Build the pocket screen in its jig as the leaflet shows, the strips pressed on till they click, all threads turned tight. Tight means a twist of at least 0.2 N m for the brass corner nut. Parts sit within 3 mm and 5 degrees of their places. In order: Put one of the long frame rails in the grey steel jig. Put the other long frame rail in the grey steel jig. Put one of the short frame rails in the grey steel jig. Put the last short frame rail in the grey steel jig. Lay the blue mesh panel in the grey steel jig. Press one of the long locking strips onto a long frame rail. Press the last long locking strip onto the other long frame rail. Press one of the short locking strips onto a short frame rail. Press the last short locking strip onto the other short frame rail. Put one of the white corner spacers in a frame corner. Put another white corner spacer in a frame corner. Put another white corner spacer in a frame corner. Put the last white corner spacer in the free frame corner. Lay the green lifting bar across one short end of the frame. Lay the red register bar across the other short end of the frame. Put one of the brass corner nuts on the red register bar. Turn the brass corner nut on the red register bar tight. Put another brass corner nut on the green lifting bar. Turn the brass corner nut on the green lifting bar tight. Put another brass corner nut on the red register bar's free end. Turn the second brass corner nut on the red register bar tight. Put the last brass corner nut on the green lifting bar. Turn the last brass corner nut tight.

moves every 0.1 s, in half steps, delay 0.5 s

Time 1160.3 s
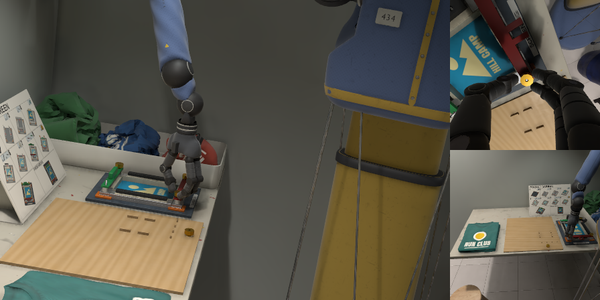C516 R493678748500600500590500456024t500476676i515523678m485523678e452505803

R504498498500400500500
R504498500500400500500
R504498500500402500500
R504496500498402502500
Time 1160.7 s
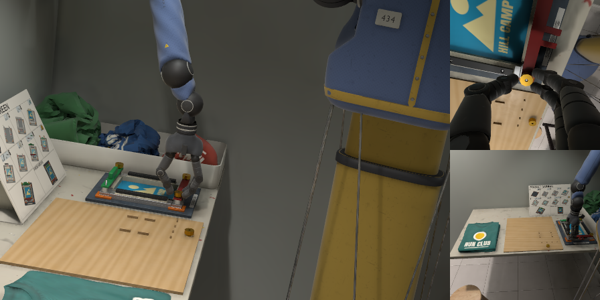C516 R493678747500600500597500524024t500476676i515523678m485523678e452505803

R504496500498402500500
R504498500500402500500e500502504
R504498502500402500500
R504498500500402500500
